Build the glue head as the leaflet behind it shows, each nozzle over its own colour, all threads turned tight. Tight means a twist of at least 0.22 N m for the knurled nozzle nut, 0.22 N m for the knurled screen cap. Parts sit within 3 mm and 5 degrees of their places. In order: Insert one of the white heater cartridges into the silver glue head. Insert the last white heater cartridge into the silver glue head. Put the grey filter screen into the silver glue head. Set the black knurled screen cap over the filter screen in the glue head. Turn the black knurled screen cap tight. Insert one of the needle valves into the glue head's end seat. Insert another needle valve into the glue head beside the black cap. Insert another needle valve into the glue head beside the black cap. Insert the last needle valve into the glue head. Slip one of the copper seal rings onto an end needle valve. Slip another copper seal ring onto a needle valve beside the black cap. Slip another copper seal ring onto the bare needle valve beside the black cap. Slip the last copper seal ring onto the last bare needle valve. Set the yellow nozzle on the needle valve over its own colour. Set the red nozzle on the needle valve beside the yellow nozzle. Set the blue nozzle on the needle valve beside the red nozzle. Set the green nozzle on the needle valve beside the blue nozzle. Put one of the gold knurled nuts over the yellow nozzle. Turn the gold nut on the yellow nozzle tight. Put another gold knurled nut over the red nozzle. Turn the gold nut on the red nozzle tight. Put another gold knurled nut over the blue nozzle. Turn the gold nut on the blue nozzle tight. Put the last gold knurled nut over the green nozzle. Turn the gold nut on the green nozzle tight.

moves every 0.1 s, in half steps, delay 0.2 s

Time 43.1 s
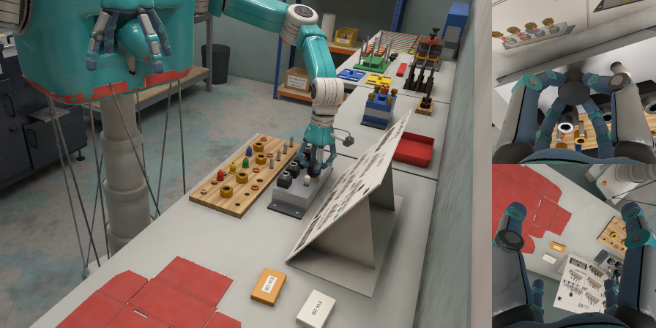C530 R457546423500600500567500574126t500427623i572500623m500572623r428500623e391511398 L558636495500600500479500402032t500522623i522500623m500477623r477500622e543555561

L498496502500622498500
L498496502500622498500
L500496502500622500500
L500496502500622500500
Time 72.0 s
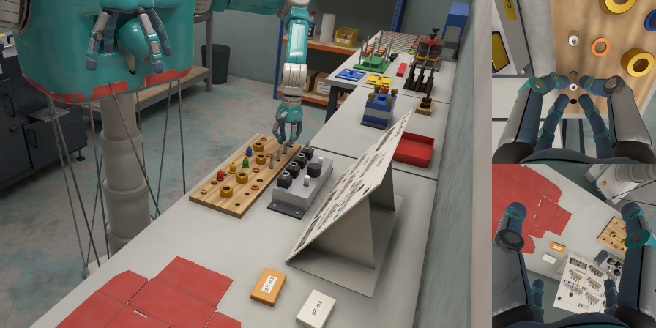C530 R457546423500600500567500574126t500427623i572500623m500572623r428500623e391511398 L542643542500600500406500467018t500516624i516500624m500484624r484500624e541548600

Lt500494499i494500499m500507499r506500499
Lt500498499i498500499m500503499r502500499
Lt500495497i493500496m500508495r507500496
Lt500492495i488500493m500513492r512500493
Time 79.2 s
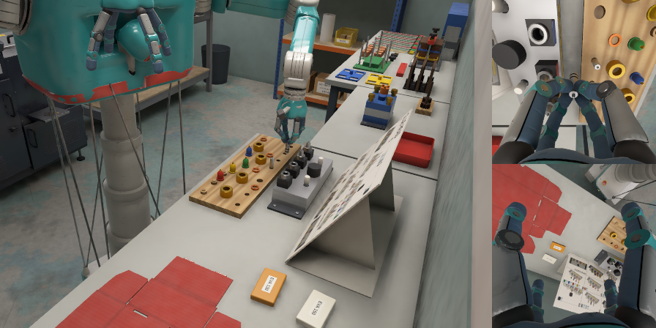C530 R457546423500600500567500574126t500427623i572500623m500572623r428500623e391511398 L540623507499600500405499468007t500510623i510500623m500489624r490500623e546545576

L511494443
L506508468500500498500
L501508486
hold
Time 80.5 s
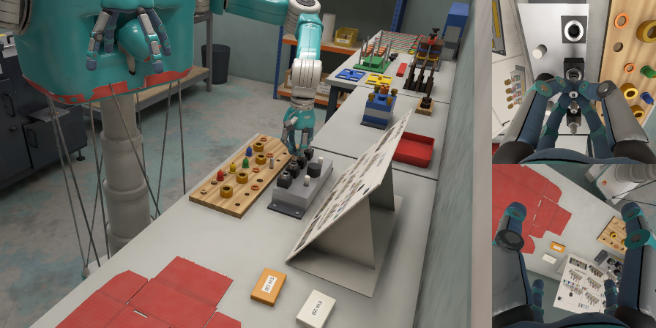C530 R457546423500600500567500574126t500427623i572500623m500572623r428500623e391511398 L543627494500600500405500468007t500510623i510500623m500489624r490500623e545550563

L498518500
L498506500
hold
hold
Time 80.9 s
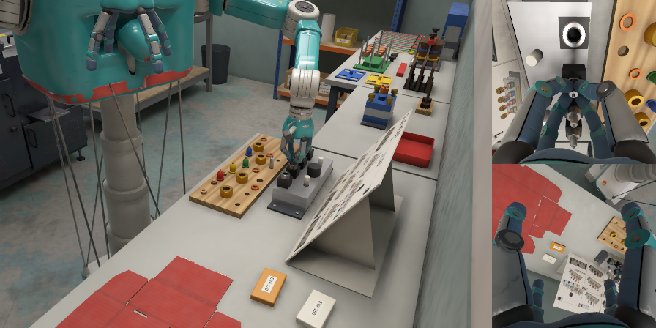C530 R457546423500600500567500574126t500427623i572500623m500572623r428500623e391511398 L543632494500600500405500468007t500510623i510500623m500489624r490500623e544553562

Lt500495498i494500497m500508496r507500497
Lt500501500i499500500m500501500r501500500
Lt500501500i501500500m500499500r499500500
L500494502t500503500i502500500m500497500r497500500
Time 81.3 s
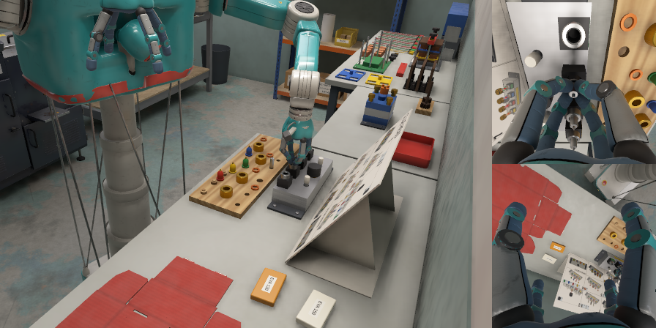C530 R457546423500600500567500574126t500427623i572500623m500572623r428500623e391511398 L543632494500600500405500468009t500511624i511500623m500488624r489500623e544553562

L500478502t500503499i504500499m500496499r496500499
L496462502t500507499i508500499m500492499r492500499
L489460515t500506500i506500500m500494500r494500500
L482470533m500496500
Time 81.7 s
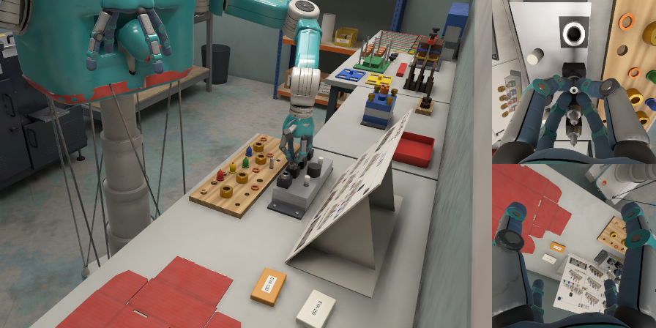C530 R457546423500600500567500574126t500427623i572500623m500572623r428500623e391511398 L543628494500600500405500468017t500515623i515500623m500485623r485500623e545551563

L469490556
L458514572
L454536579
L458544572
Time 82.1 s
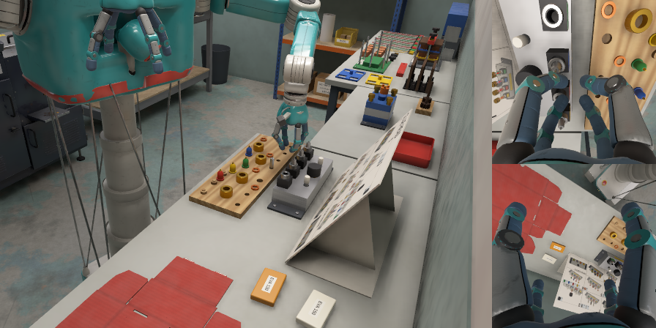C530 R457546423500600500567500574126t500427623i572500623m500572623r428500623e391511398 L537626505500600500405500468025t500519623i519500623m500481623r481500623e546548573

L469544552
L482536529
L493520512
L496506504
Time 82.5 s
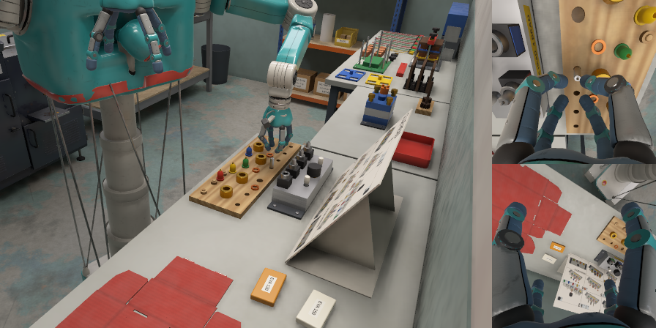C530 R457546423500600500567500574126t500427623i572500623m500572623r428500623e391511398 L530636516500600500405500468025t500519623i519500623m500481623r481500623e545552580

hold
hold
L500514500
L500530500t500495500i496500500m500505500r504500500
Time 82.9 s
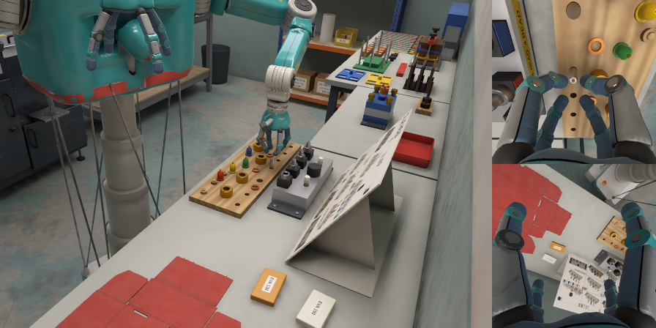C530 R457546423500600500567500574126t500427623i572500623m500572623r428500623e391511398 L530637517500600500405500468025t500519623i519500623m500481623r481500623e545553581

L500536502m500506500r505500500
L498530502t500494500i495500500r505500500
L498516500t500494500i495500500m500506500r505500500
Lt500495500i495500500m500506500r505500500
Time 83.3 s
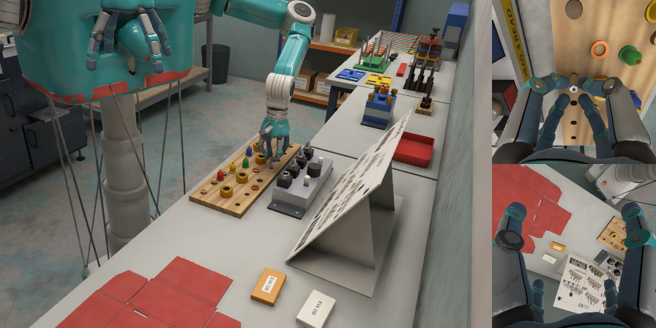C530 R457546423500600500567500574126t500427623i572500623m500572623r428500623e391511398 L530643517500600500405500468017t500515623i516500623m500485624r484500623e544556580

Lt500494500i495500500m500506500r505500500
Lt500500499i495500500m500501499r506500500
Lt500497499i498500499m500505498r503500499
Lt500494497i493500496m500511495r508500496
L500496502t500490495i488500493m500515492r512500492
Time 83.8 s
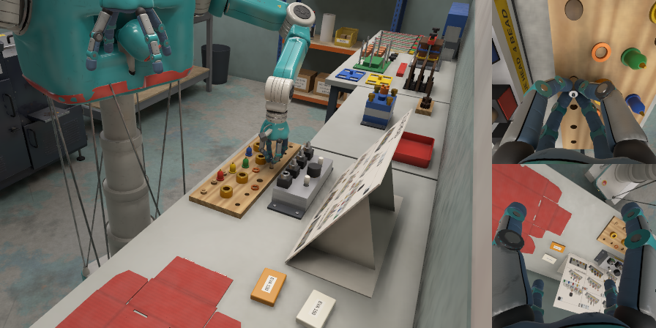C530 R457546423500600500567500574126t500427623i572500623m500572623r428500623e391511398 L530645517500600500405500468010t500511624i511500624m500488624r489500625e544557579

L500480500t500489494i486500492m500517491r514500491e504484502
L500462496e506474500
L503446478
L506436458r513500493
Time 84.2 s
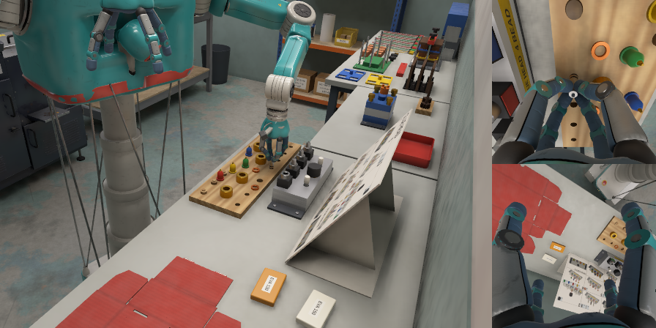C530 R457546423500600500567500574126t500427623i572500623m500572623r428500623e391511398 L530641516500600500405500468007t500509623i511500623m500489624r490500623e544554579

L511434437
L514440423
L513446415
L513450413
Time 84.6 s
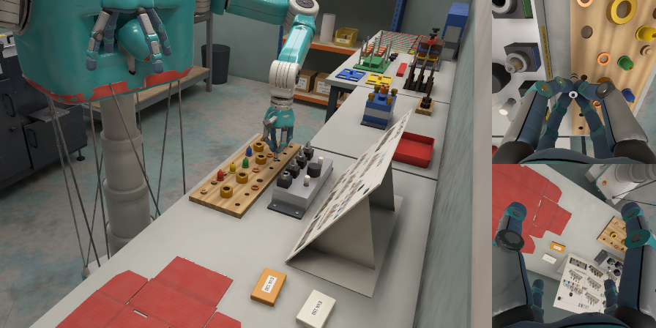C530 R457546423500600500567500574126t500427623i572500623m500572623r428500623e391511398 L532628504500600500405500467007t500509623i510500623m500489624r490500623e545550570

L514462417
L514474423
L509492443
L506508466
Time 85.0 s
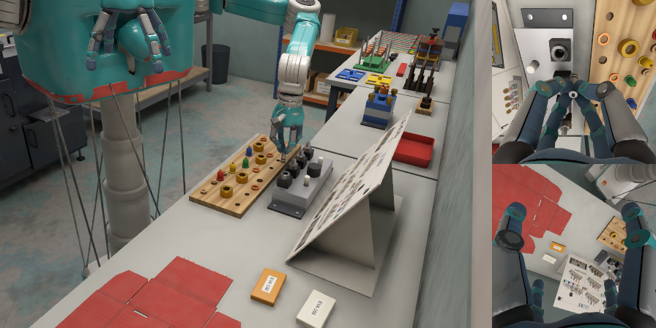C530 R457546423500600500567500574126t500427623i572500623m500572623r428500623e391511398 L535621486499600500405500468007t500509623i510500623m500489624r490500623e543548555

L501510486
L500502496
hold
hold
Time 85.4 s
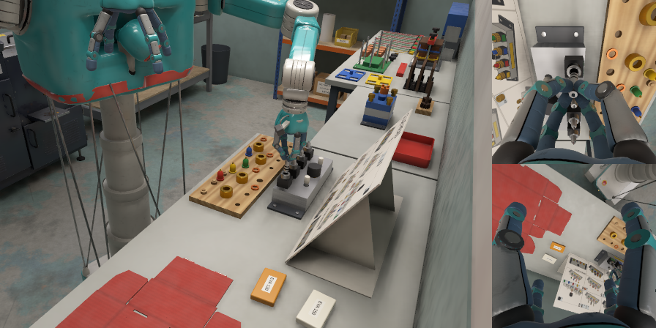C530 R457546423500600500567500574126t500427623i572500623m500572623r428500623e391511398 L536622481500600500405500467007t500509623i510500623m500489624r490500623e542550551

L498502502
L498508502
L498516500
L498522500
L498526502
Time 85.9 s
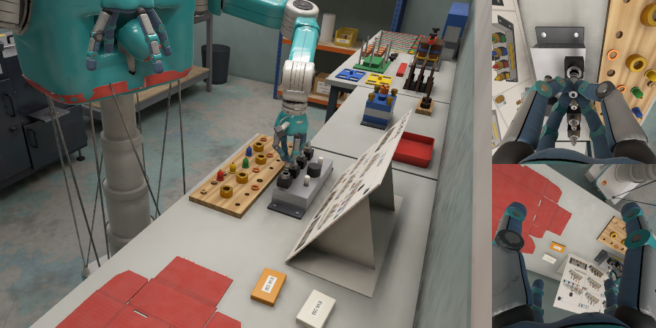C530 R457546423500600500567500574126t500427623i572500623m500572623r428500623e391511398 L536624481500600500405500467007t500509623i510500623m500489624r490500623e542551550

L498528502
L498524500498500500500
L498518500
L498508502
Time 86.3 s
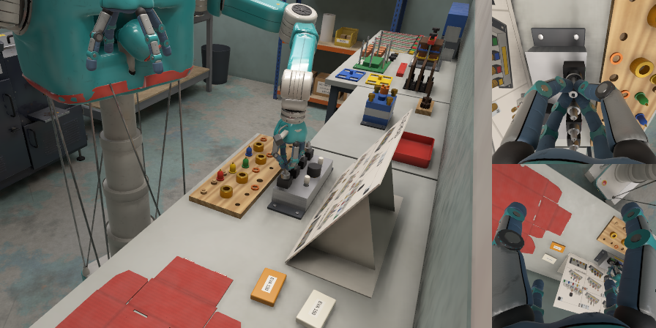C530 R457546423500600500567500574126t500427623i572500623m500572623r428500623e391511398 L536630481500600500405500468007t500509623i510500623m500489624r490500623e541554549

hold
hold
Lt500493496i490499495m500513493r510499495
Lt500498499i497500498m500504498r503500498
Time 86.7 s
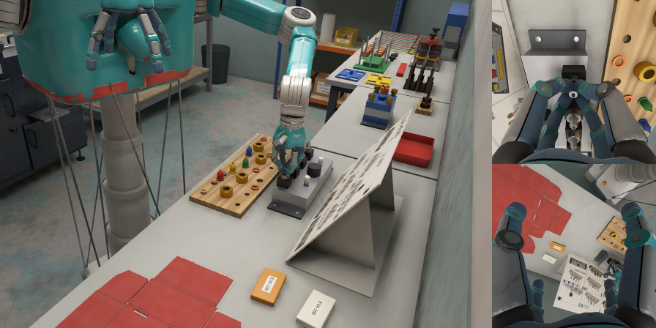C530 R457546423500600500567500574126t500427623i572500623m500572623r428500623e391511398 L536632481500600499405500468008t500509623i510500623m500489624r490500623e541555550

Lt500501500i501500500m500499500r499500500
L498494500
L498478500502500498500t500502500i502500500m500499500r499500500
L498460504t500503500i503500500m500498500r498500500
L497450520500500500500t500508500i508500500m500492499r492500500
L494452540t500510500i510500500m500490499r490500500
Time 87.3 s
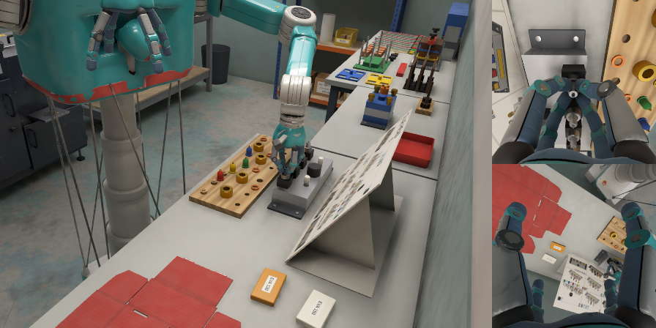C530 R457546423500600500567500574126t500427623i572500623m500572623r428500623e391511398 L536631481500600500405500467011t500511624i512500623m500487625r488500624e541554549

L490466571i507500500m500492499
L485482593i504500500
L486498603m500499500
L486506605
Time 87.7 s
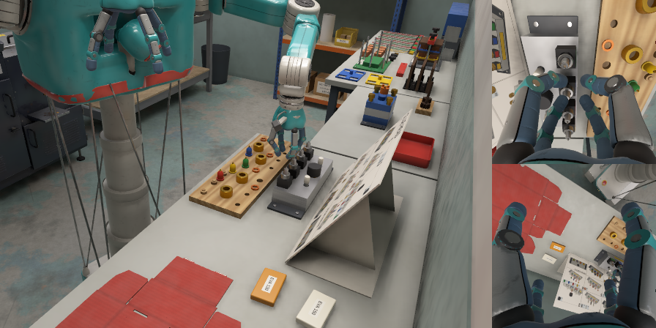C530 R457546423500600500567500574126t500427623i572500623m500572623r428500623e391511398 L535622489500600500405500468029t500521624i521500623m500479624r480500623e544548558

L484514605
L486518603
L485520601
L485522601e486480583
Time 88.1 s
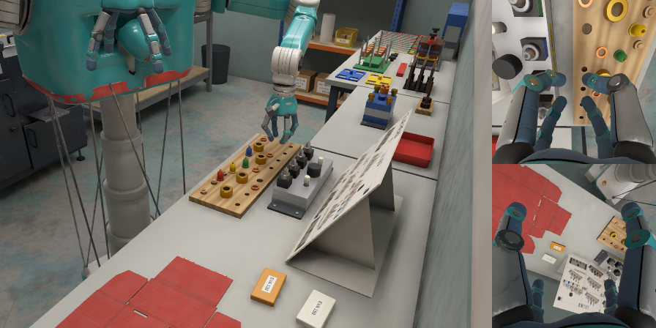C530 R457546423500600500567500574126t500427623i572500623m500572623r428500623e391511398 L531624514500600500405500468031t500522624i522500623m500478623r478500624e546545583

L486526603
L485528601
L485532599
L487534597500498500500
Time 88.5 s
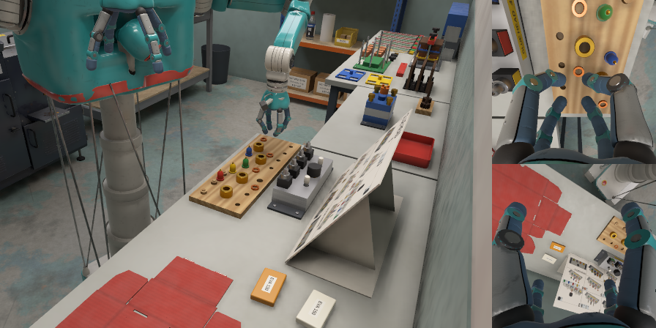C530 R457546423500600500567500574126t500427623i572500623m500572623r428500623e391511398 L529629536500600500405500468031t500522624i522500623m500478623r478500624e542542601

L487538593
L489540585
L491536563
L494530540
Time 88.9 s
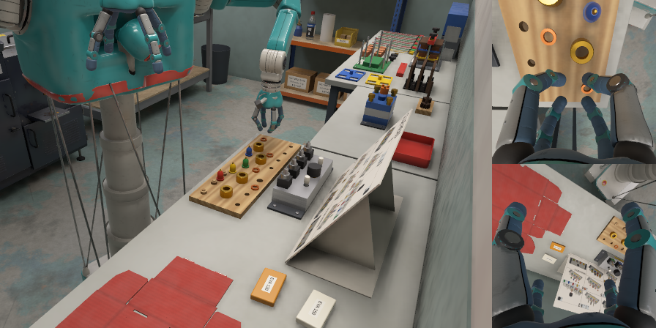C530 R457546423500600500567500574126t500427623i572500623m500572623r428500623e391511398 L526637556500600500406500467031t500522624i522500623m500478623r478500624e536539614

L497518518
hold
hold
hold
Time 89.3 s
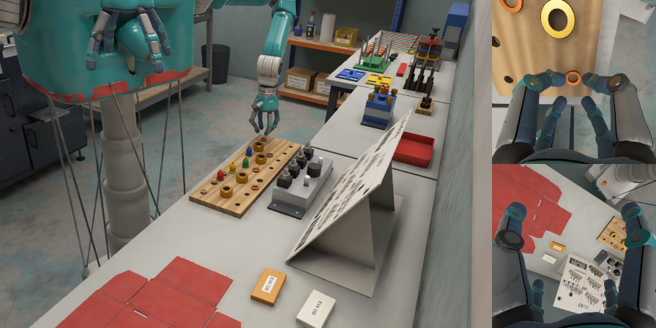C530 R457546423500600500567500574126t500427623i572500623m500572623r428500623e391511398 L525643564500600500406500467031t500522624i522500623m500478623r478500624e534540616

hold
hold
L500498500
hold
L500498500
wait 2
L500514500
L500530500
L500536502
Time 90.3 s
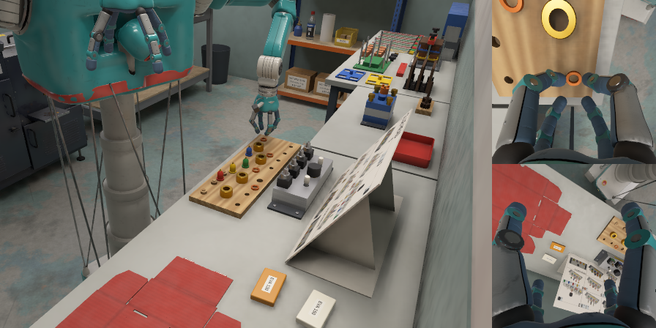C530 R457546423500600500567500574126t500427623i572500623m500572623r428500623e391511398 L525643563500600500406500467031t500522624i522500623m500478623r478500624e534541616

L500530502
L498518502
hold
Lt500494500i495500500m500506500r505500500
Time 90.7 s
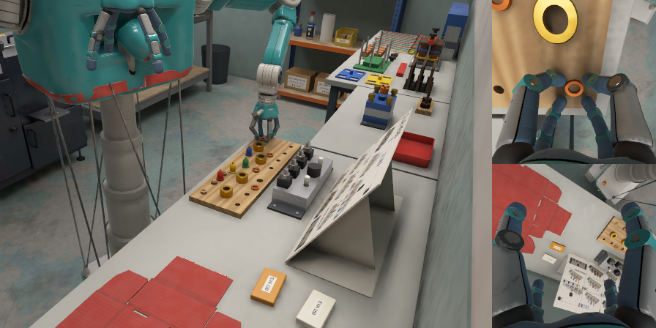C530 R457546423500600500567500574126t500427623i572500623m500572623r428500623e391511398 L525650563500600500406500467031t500522624i522500623m500478623r478500623e535546614

hold
Lt500494500i495500500r505500500
L502504502t500494500i494500500m500506500r505500500
Lt500494500i495500500m500506500r505500500
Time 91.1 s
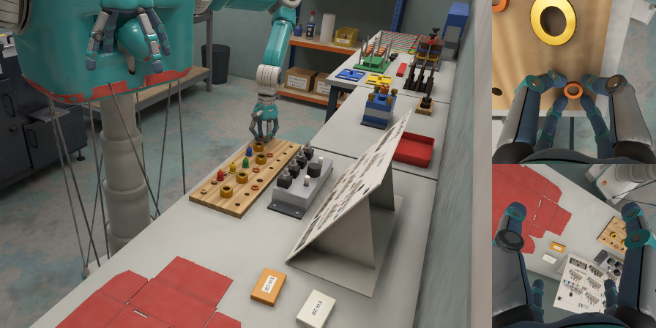C530 R457546423501600500567500574126t500427623i572500623m500572623r428500623e391511398 L525650563500600500406500467023t500518624i518500623m500481623r481500623e535546614

L502504502500500500500t500494500i494500500m500504500r506500500
Lt500495497i494500497m500507497r506500497
L502506502t500493496i491500495m500510495r509500495
hold
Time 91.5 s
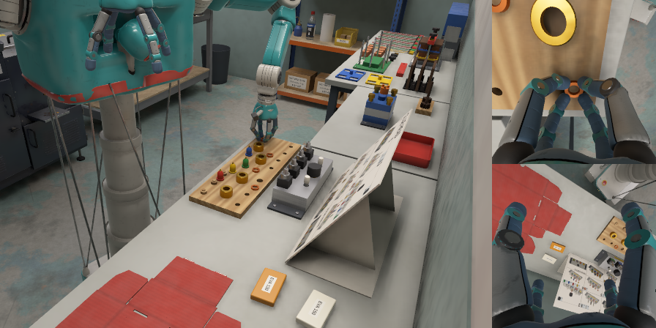C530 R457546423501600500567499574126t500427623i572500623m500572623r428500623e391511398 L525650563500600500406500467018t500515625i515500624m500484624r484500624e535545614

hold
Lt500494497i495500498
Li493500497m500507497r507500497
Lt500496498i492500496m500509496r509500496
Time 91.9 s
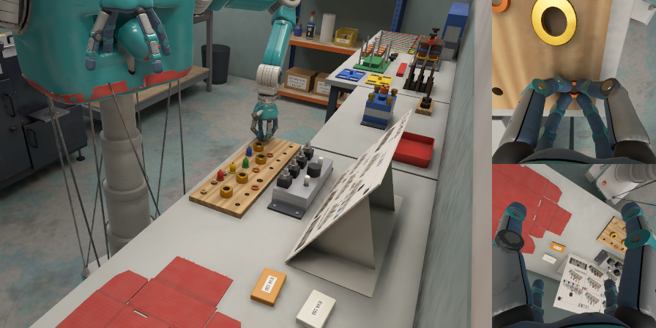C530 R457546423501600500567499574126t500427623i572500623m500572623r428500623e391511398 L525650563500600500406500467010t500511622i512500622m500487622r486500622e535545614

L500504502t500495497i490500495m500510495r510500495
L500502502t500494497i489500494m500511494r511500494
L500498502t500493496i488500493m500513493r513500493
L500492502t500492496i487500493m500514493r514500493
L504480498t500491495i485500492m500515492r515500492
L509464487i484500491m500516491r516500491
L521454473t500489494i483500490m500517490r517500490
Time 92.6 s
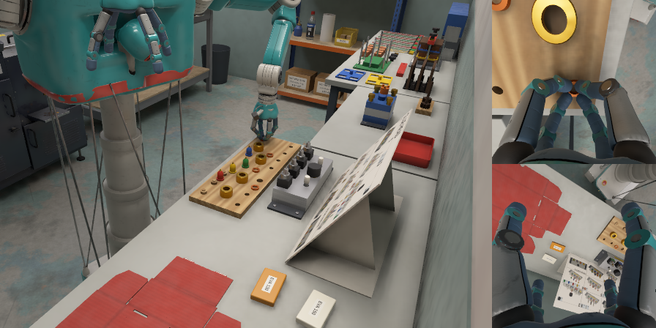C530 R457546423500600500567500574126t500427623i572500623m500572623r428500623e391511398 L526648563500600500406500467010t500511622i512500622m500488622r487500622e535544615

L534448454t500488493i482500489m500518489r518500489
L543446440i481500488m500519488r519500488e518482469
L546448433t500487492i480500487m500520487r521500487e522482461
L548452431t500486491i479500486m500521486r522500486e522492455
